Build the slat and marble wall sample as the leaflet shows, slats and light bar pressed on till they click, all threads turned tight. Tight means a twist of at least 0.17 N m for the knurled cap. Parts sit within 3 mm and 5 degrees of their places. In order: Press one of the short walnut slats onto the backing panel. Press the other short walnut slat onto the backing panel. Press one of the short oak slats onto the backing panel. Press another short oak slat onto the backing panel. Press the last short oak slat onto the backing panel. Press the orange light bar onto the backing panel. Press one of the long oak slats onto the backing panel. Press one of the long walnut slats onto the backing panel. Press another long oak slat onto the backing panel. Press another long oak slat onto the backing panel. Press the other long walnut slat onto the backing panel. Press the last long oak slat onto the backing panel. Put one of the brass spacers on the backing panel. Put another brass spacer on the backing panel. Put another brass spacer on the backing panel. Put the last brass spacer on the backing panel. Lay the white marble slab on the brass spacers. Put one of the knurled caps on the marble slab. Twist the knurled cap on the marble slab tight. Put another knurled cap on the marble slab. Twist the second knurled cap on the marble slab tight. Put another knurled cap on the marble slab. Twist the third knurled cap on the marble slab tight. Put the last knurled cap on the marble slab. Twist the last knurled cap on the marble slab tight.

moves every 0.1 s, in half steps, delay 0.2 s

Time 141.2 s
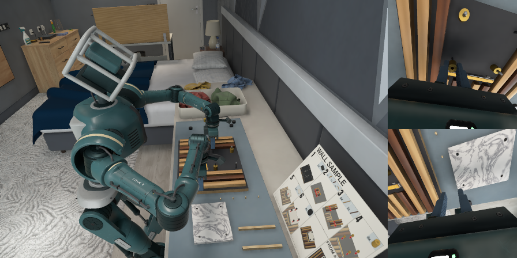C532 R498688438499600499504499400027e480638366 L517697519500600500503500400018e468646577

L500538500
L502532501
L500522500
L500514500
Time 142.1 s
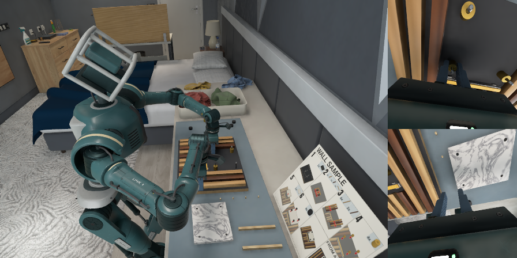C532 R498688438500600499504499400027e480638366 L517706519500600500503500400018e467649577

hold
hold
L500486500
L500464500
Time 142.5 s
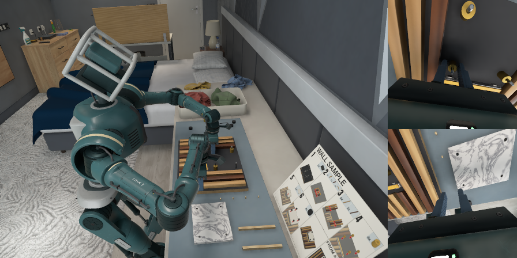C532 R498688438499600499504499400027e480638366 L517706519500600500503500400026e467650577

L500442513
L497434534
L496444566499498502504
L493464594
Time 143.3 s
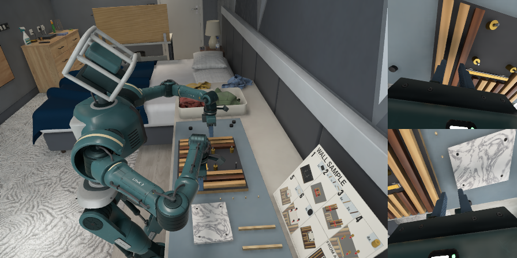C532 R498688438499600499504499400027e480638366 L515690542500600499503499400030e458641588

L492500617
L490502616
L490504616
L492508617
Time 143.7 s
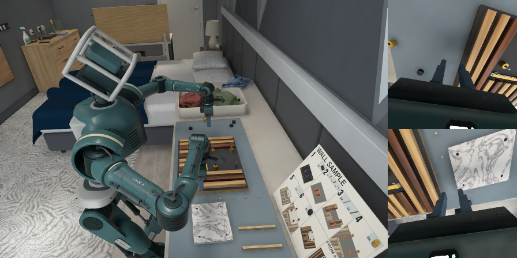C532 R498688438499600499504499400027e480638366 L513689567501600499503499400030e445638596

L492510617
L490512616
L491516608
L494520595
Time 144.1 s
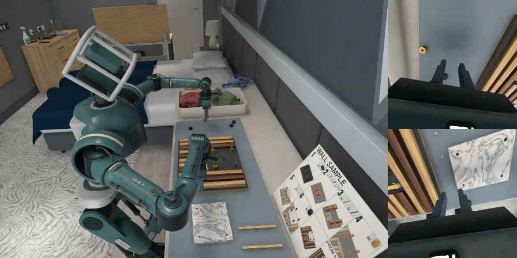C532 R498688438499600499504499400027e480638366 L511691592500600498503498400030e437636599

L496524573
L496528544
L497524521
L499512507
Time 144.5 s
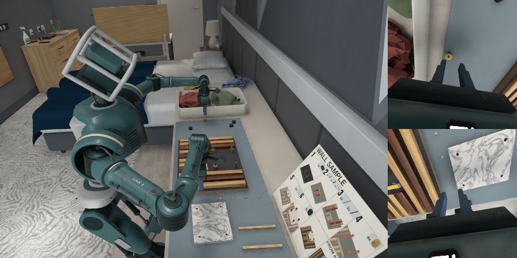C532 R498688438500600499504499400027e480638366 L510696610501600498504498400030e435637600

hold
hold
L501520498
L503540500
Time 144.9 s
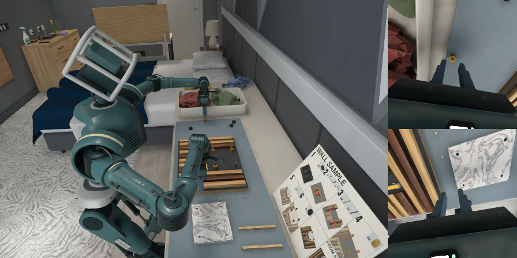C532 R498688438500600499504499400027e480638366 L510698612501600499503499400030e435637600

L500546500
L500540500e503504497
L500532500
L501522498
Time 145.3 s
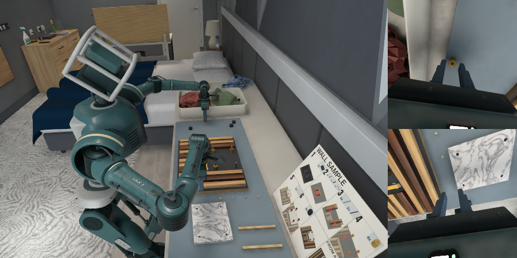C532 R498688438499600499504499400027e480638366 L510706612501600499504499400030e436639599

L500514500
L500504500500500500470
hold
hold
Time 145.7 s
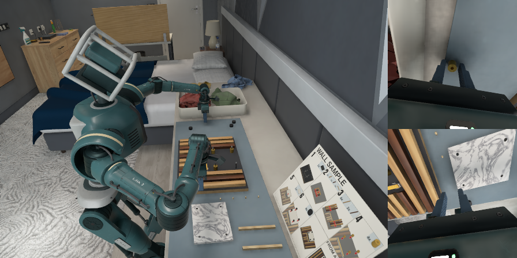C532 R498688438500600499504499400027e480637366 L510710612501600499504499400030e437640599

hold
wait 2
L500496500
L502476494
L506454481
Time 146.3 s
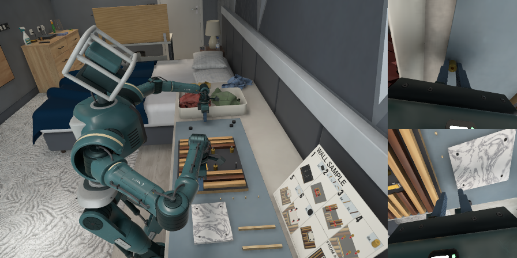C532 R498688438499600499504499400027e480637366 L510710611501600499504499400018e437640599

L513442448
L521446418
L529454396
L530462389
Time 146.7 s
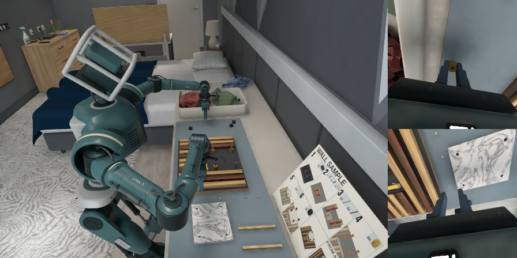C532 R498688438500600499504499400027e480637366 L511702606501600499504499400018e436638599

L530470386
L531476384
L531480381e555502473
L531482381
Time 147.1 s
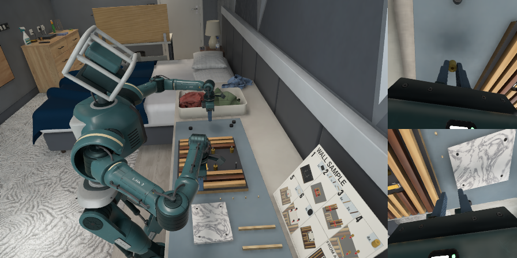C532 R498688438499600499504499400027e480637366 L517693583501600499504499400018e443638597

L530484383
L531488381
L534490381
L534492381
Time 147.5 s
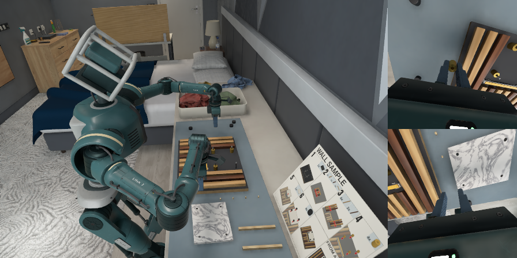C532 R498688438499600499504499400027e480637366 L524690558500600499504499400018e455639590

L531494381
L530494383
L531496381
L532500380
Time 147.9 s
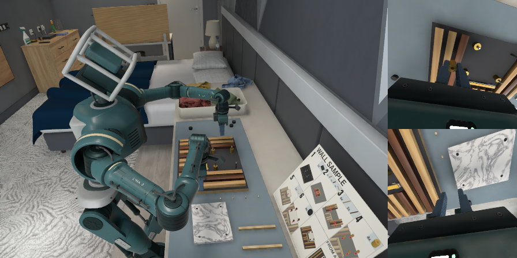C532 R498688438500600499504499400027e480637366 L531688533500600499504499400018e470641577

L531504381
L530508386
L526512399
L522518416
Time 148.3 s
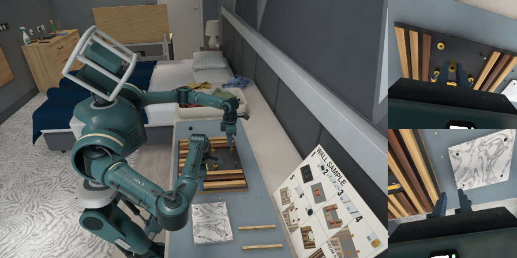C532 R498688438500600499504499400027e480637366 L537688507499600499503499400018e482641558

L516524442
L509526468
L505518485
hold
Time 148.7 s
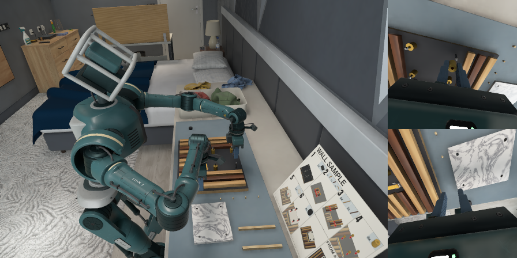C532 R498688438500600499504499400027e480637366 L542691489499600499504499400018e488642541

hold
hold
L499504502
L500508500
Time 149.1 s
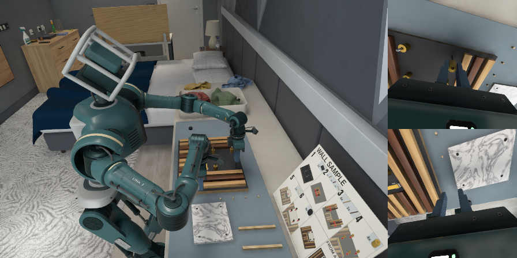C532 R498688438500600499504499400027e480637366 L542694487499600499504499400018e488643539

L500510500
L500510500
L500510500
L500508500
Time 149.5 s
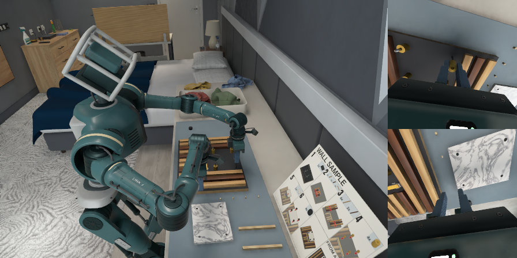C532 R498688438499600499504499400027e480637366 L542696487499600499504499400018e488643539

L500504500
L500502500
hold
hold
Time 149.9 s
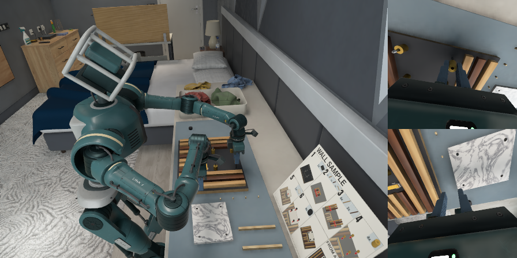C532 R498688438499600499504499400027e480637366 L542697487499600499504499400018e487644539

L500516500
L500530500
L500536500
L500532500
L500524500
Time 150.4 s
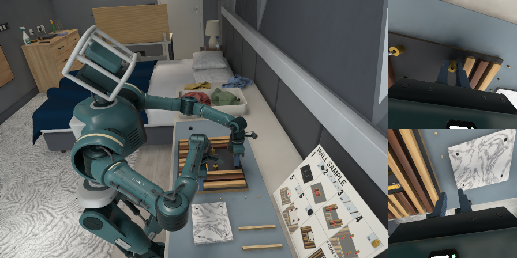C532 R498688438499600499504499400027e480637366 L542701487499600499504499400018e487646539

L500516500
hold
hold
hold
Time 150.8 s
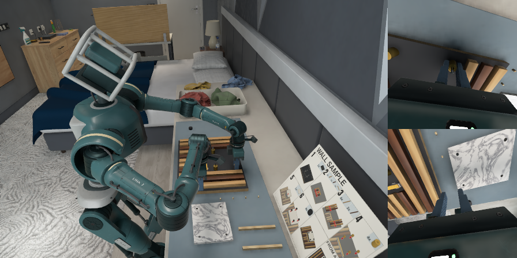C532 R498688438500600499504499400027e480637366 L542706487500600499504499400018e487648538

hold
L500502500500500500510
L500502500500500500509
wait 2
R503500487500500500473 L500486500
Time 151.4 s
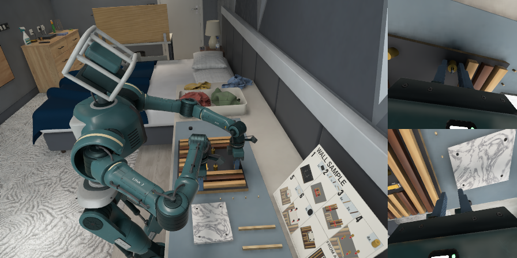C532 R498688438499600499504499400027e480637366 L542706487500600499504499400027e487648538

R507500464 L500460500
R512502437 L492438488
R516504414500498500500 L475428468
R519506395 L455438442500498500473
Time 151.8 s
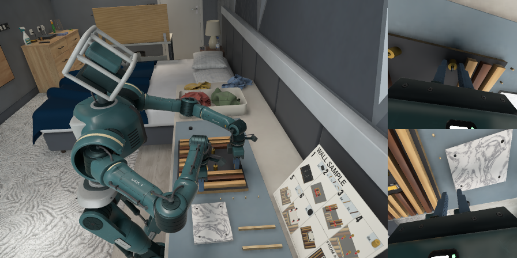C532 R499688435499600499504499400017e478637363 L542702487500600499504499400027e487647538

R520508388500498500500 L437464420
R521514386 L426486408
R523518388500498500500 L423498402502498501500
R519524395500498500500 L425506404
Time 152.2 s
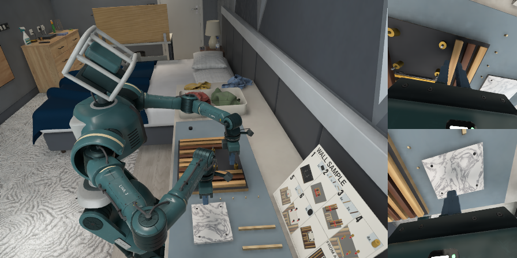C532 R503689414499600500505500400000e464636350 L534690476500600499505499400012e488642536

R517528407500498500500 L423512405
R514534428 L425518409499498502500
R509536455 L434526417
R504530480 L450532436
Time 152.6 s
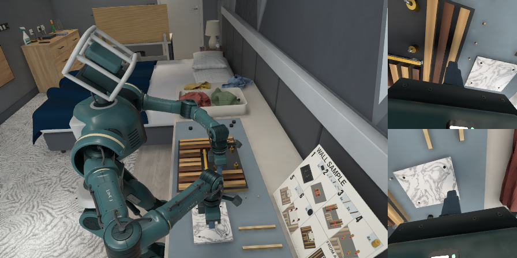C532 R507694392499600501507501400000e451635342 L517691455500600500506500400000e488644524

R501514493 L469536460
L483530480
R500500500 L494516492
hold
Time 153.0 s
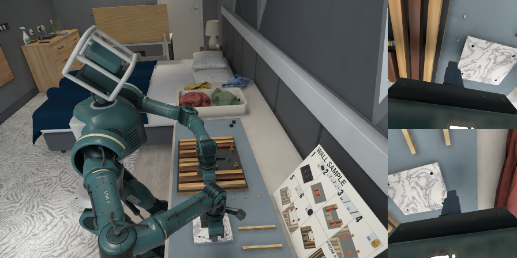C532 R508700386499600500507501400000e449636341 L506697441499600500506500400000e487648514

hold
hold
R501520508 L501520496
R500540513 L502542491
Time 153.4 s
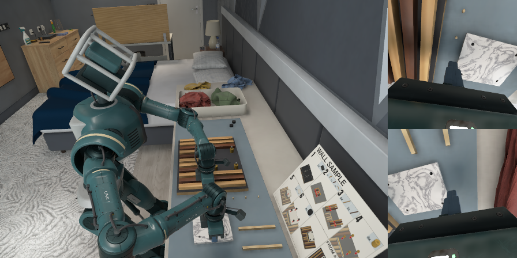C532 R508700386499600500507500400000e449636341 L505699440499600500506500400000e486649513

R499548510e509510505 L501548493
R500542503e507504504 L500540497
R500532503503500500500 L500532500496500499500
R499524502506500500500 L501524498
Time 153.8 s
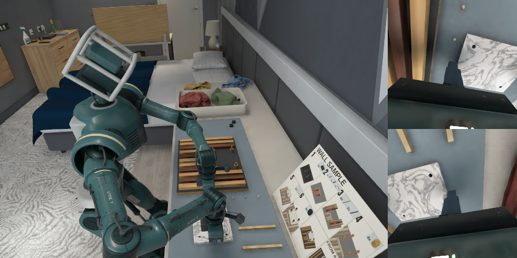C532 R508708388499600500507500400000e451638342 L506707439499600500507500400000e485652512

R500514500 L500512500496500499500
R500504500 L498504499
R500500506 L501500496
R499500510 L502500491
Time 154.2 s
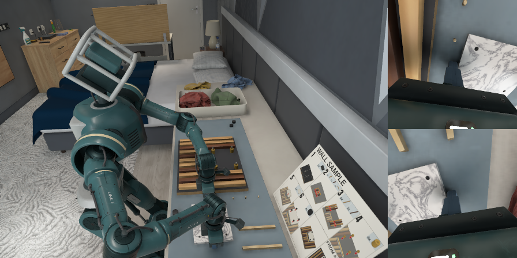C532 R508712388499600503507503400000e451639342 L506711439500600497507497400000e484655513

R499500510 L502500489
R499498510 L499500489
R499498510
R499500510503498500500
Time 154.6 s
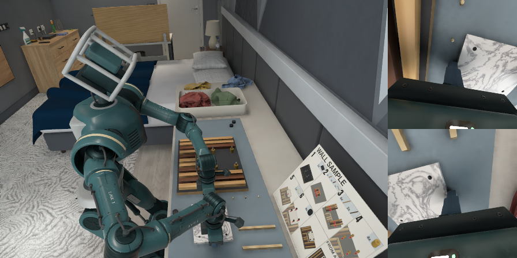C532 R508712389499600502506502400000e451639342 L506711438499600497507497400000e484655511

L499500492497500500500
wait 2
R499488510 L499488492
R501474511 L499474492
R503456515 L501456496
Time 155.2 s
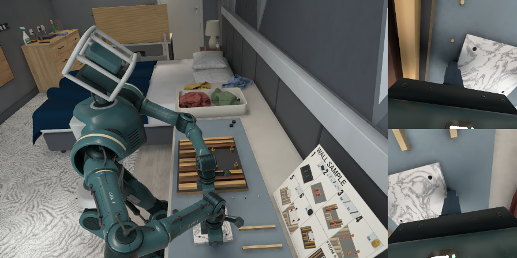C532 R508712389499600502507502400000e452639343 L506711438499600498507498400000e484655511

R503446524 L502444504
R506444542 L507442522
R512450560 L510448540
R515458574 L514456554
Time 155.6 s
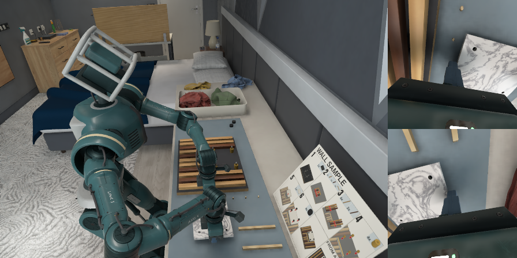C532 R508705390499600501507501400000e452637342 L506704439499600498507498400000e485652512

R517464578 L516464558
R516470580504500498500 L516470558
R516474582 L516472561497502500500
R518476584 L517476563
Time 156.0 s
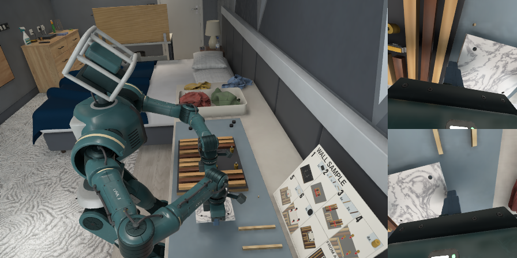C532 R511697402499600501507501400000e460637347 L509696451500600498507498400000e488648524

R518478584504500498500e552494544 L517478563
R516480582 L517480563494502500500
R516482585 L516480564
R516486585506500500500 L516484564
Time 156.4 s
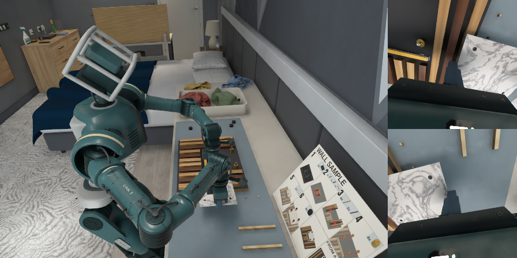C532 R515693417499600501506501400000e471638356 L513692466500600499506499400000e487646537

R518486584 L518486565497502500500
R518488584 L519486564
R516488585 L518488565
R516490585504500498500 L518490565
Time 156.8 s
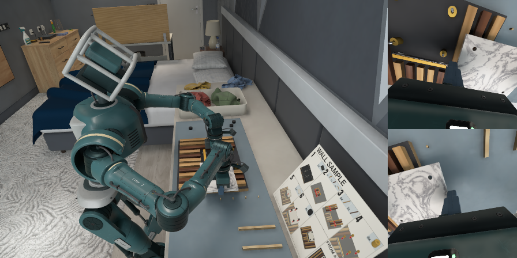C532 R519690432499600501505501400000e481638367 L517690481500600498506498400000e485645550

R516490585 L518490565496502499500
R518492584 L518492565
R518492584504500498500 L516494564
R516494585e524492573 L518496565497502500500
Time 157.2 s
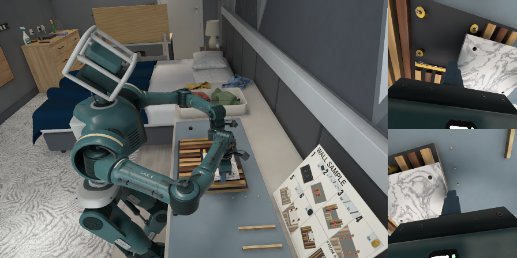C532 R522689448499600501505501400000e488638381 L521688497500600498505498400000e480643561

R515498584 L519498564
R515502584504500498500 L519502564
R517504581 L517506560
R514510573 L515510553
